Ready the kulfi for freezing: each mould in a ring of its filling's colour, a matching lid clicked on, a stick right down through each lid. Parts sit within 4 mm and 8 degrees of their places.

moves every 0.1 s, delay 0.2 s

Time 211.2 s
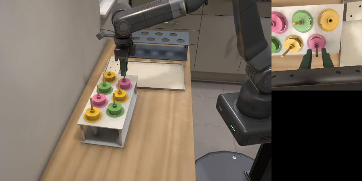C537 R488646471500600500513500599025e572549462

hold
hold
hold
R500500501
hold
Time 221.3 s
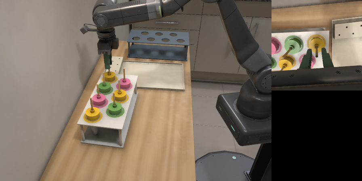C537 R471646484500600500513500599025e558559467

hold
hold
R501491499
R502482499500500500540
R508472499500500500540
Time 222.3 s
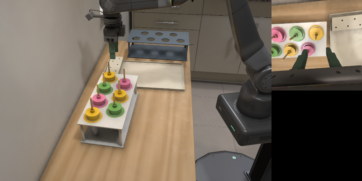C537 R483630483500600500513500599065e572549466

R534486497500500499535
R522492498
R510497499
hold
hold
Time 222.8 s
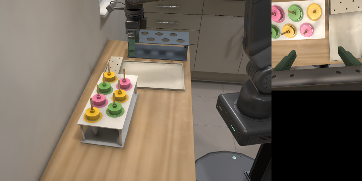C537 R499623481500600500513500599110e587542466

hold
hold
hold
hold
hold
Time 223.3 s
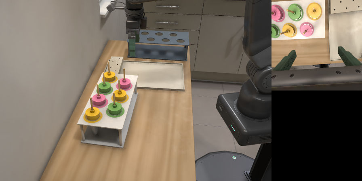C537 R499623481500600500513500599110e587542466

hold
hold
hold
hold
hold
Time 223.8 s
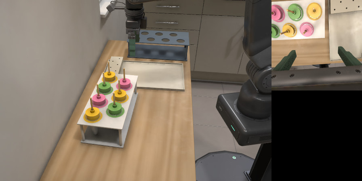C537 R499623481500600500513500599110e587542466

done
